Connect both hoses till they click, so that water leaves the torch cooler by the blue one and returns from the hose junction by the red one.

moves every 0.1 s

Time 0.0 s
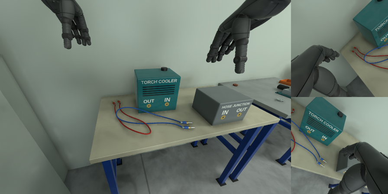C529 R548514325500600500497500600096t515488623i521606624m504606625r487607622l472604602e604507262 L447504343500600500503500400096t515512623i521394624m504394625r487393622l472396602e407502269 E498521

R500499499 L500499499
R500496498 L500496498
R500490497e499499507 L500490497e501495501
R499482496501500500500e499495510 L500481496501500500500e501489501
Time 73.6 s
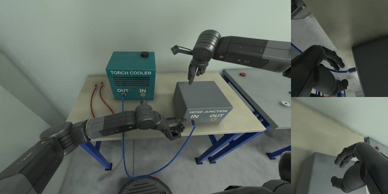C547 R555587364504599488537510592027t515526624i524568625m506568625r490540566l479540559e607533298 L540615317595511529504403525027t515475624i524432625m506432625r490460566l479461560e423596290 E491546

R499483499498514496500 L486483504480484498500
R500481498498515495500 L486487506480484498500
R501481498498515495500 L487489506480484498500
R502480498498515495500 L488490508481483499500e499496502
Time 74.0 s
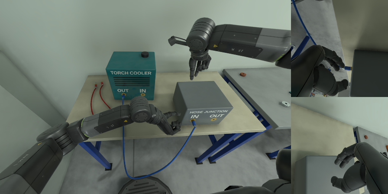C547 R556580363508598484557509582027t515526624i524568625m506568625r490540566l479540559e602529301 L534610320586521546492415552027t515475624i524432625m506432625r490460566l479461559e422596290 E491546

R502480497498516495500 L489491509482483500500e501495503
R503481497498516495500e484484506 L489492510482483501500
R504481497498516495500e484480503 L490493510481482501500
R505480497499515495500e483477501 L491492510482482501500
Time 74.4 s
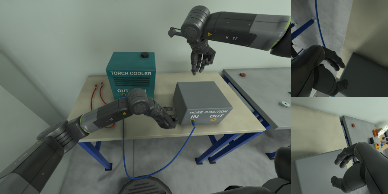C547 R558573362510597479575507566027t515526624i524568625m506568625r490540566l479540559e595522304 L530608326572536559478432569027t515475624i524432625m506432625r490460566l479461559e422595291 E491546

R505481497499515495500e483478500 L492493510483482502500
R507481497499516495500e483480500 L493492511483481502500
R508482498500516495500e484482500 L494493511483480502500
R510482498501516494500e486486500 L495492510484480502500
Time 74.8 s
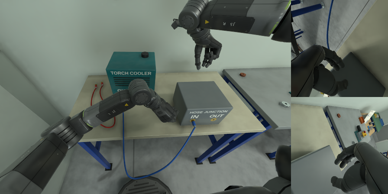C547 R561565362511596476588501547027t515526624i524568625m506568625r490540566l479540559e588514304 L527606331553554565459449576027t515475624i524432625m506432625r490460566l479461559e426593293 E491546

R511483499501515494500e487488500 L495491510484480502500
R513484499501515495500e487488499 L495492509484480503500
R514485500502516495500e490491499 L495491509485480503500
R517487501503516495500e493495500 L496490509486479502500
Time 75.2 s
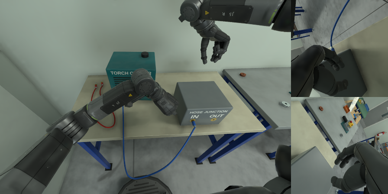C547 R568559362513596475596493526027t515526624i524568625m506568625r490540566l479540559e583509303 L524604335532570563439464571027t515475624i524432625m506432625r490460566l479461559e431589296 E491546

R520489503504515496500e495496500 L496490509486479502500
R524492506506514497500e499498499 L497489509486479502500
R527494508507514498500 L497489508487478502500
R530497509509513499500 L497489508487478501500e506482508
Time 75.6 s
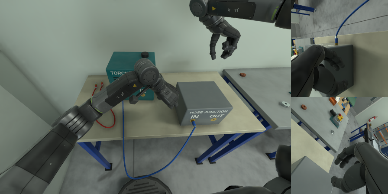C547 R577556365512597480599489507027t515526624i524568625m506568625r490540566l479540559e583508303 L522600338513582556422474557027t515475624i524432625m506432625r490460566l479461559e436584299 E491546

R531499509510512500500 L496490508488478501500e502478509
R528502509510508502500 L495489509488478501500e499475509
R524504508510505504500 L495490508489478501500e498472509
R520504506509503505500 L494491507490479500500e497474508
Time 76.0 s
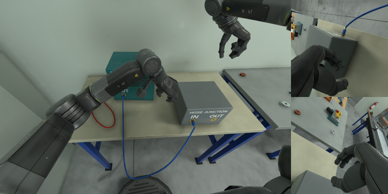C547 R590558370506600494599494491027t515526624i524568625m506568625r490540566l479540559e589510301 L520597342494591540407481530027t515475624i524432625m506432625r490460566l479461559e435574302 E491546

R516502504508502504500 L494492506491482500500
R512501502507500504500 L495494504494486500500
R508500501506500503500 L497495503496490499500
R504500499503500502500
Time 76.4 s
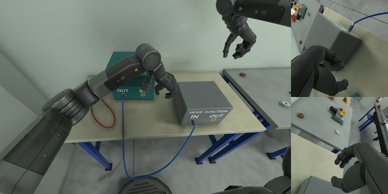C547 R595559372501600502600499490027t515526624i524568625m506568625r490540566l479540559e595512298 L518595344488594530403483514027t515475624i524432625m506432625r490460566l479461559e435569304 E491546

hold
hold
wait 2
L499499498
L499499496
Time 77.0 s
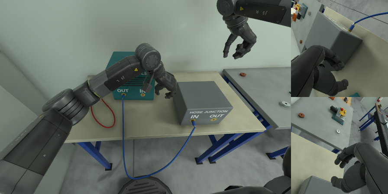C547 R595559372500600503600500490027t515526624i524568625m506568625r490540566l479540559e595512298 L518595344488595530402483514027t515475624i524432625m506432625r490460566l479461559e435569304 E491546

hold
hold
hold
B501501501
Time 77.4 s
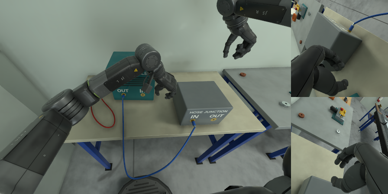C547 R595559372500600503600500490027t515526624i524568625m506568625r490540566l479540559e595512298 L518595343488595530402483514027t515475624i524432625m506432625r490460566l479461559e435569304 E491546

B503506507
B507516519
B512527532
B516537544
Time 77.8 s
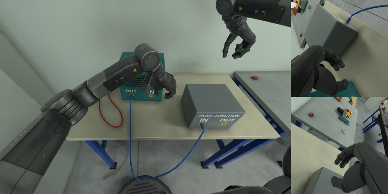C546 R593559372500600503600501490027t515526624i524568625m506568625r490540566l479540559e595512296 L516594344488594530402483514027t515475624i524432625m506432625r490460566l479461559e435570305 E491546

B519545553
B521553561
B523558567
L500498497 B524561571
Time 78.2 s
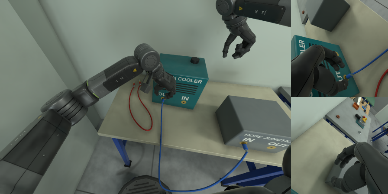C547 R594559372500600503600500490027t515526624i524568625m506568625r490540566l479540559e600512294 L517595343488595530402483514027t515475624i524432625m506432625r490460566l479461559e439570304 E491546

B524562572
B523560570
B522557566
B521551560
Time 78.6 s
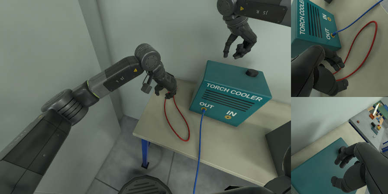C547 R595559371501600503600500490027t515526624i524568625m506568625r490540566l479540559e601512293 L518595343488595530402484514027t515475624i524432625m506432625r490460566l479461559e440569303 E491546

B519544552
B515536542
B511526530
B506514517
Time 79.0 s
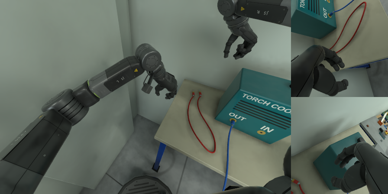C547 R596559371501600503600499490027t515526624i524568625m506568625r490540566l479540559e599512296 L519595343489595530402484514027t515475624i524432625m506432625r490460566l479461559e438569303 E491546

hold
hold
hold
hold
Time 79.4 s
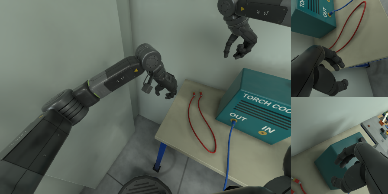C547 R595559372500600503600500490027t515526624i524568625m506568625r490540566l479540559e595512298 L518595343488595530402483514027t515475624i524432625m506432625r490460566l479461559e434569304 E491546

hold
hold
hold
hold
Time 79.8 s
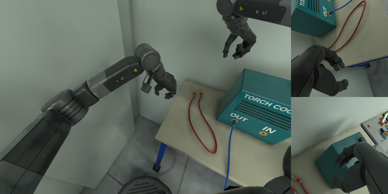C547 R595559372500600503600500490027t515526624i524568625m506568625r490540566l479540559e596512298 L518595343488595530402484514027t515475624i524432625m506432625r490460566l479461559e435569303 E491546

hold
hold
R497512502
R496527507500500499500
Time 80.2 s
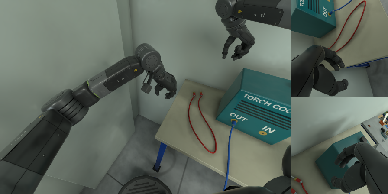C547 R595561372500600503600500490027t515526624i524568625m506568625r490540566l479540559e595513298 L518595343488595530402483514027t515475624i524432625m506432625r490460566l479461559e435569304 E491546

R496544512501501498500
R495552514
R494558516501502499500e493533520
R493557517
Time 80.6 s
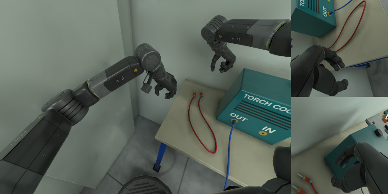C547 R593585379502600504599498488027t515526624i524568625m506568625r490540566l479540559e593523305 L518595343488595530402483514027t515475624i524432625m506432625r490460566l479461559e435569304 E491546

R493557516501502500500
R492556515501503501500e485538518
R493552510500503501500e485538517
R496546506500502501500
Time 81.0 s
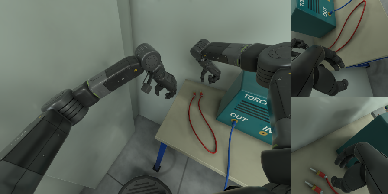C547 R591606385501600503599499485027t515526624i524568625m506568625r490540566l479540559e586538313 L518595343488595530402483514027t515475624i524432625m506432625r490460566l479461559e435569303 E491546

R498534502
R499524500
R499511499
R499502498
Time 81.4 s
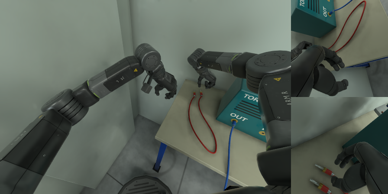C547 R590618386501600504599500484027t515526624i524568625m506568625r490540566l479540559e584545315 L518595343488595530402483514027t515475624i524432625m506432625r490460566l479461559e435569303 E491546

hold
R499498499500501500500
hold
hold
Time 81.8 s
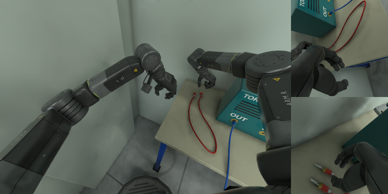C547 R590618386501600503599500483027t515526624i524568625m506568625r490540566l479540559e584545315 L518595343488595530402483514027t515475624i524432625m506432625r490460566l479461559e435569303 E491546

hold
R500498498
R501502498t501503500m500499500
R503508498500499500500t501512497i499495499m500494498r500500498l500500499
R505517498t501503499i500499500m500499500r499500500l500499500
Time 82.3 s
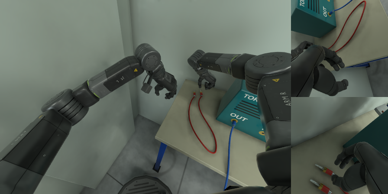C547 R591620386501600503599500484022t515530624i523567625m506566625r490540566l479540559e584546315 L518595343488595530402483514027t515475624i524432625m506432625r490460566l479461559e435569304 E491546

R507523497500498500500t500497500i500499500
R506526497m500502501r500500501
R504525497
R501519498501499501500
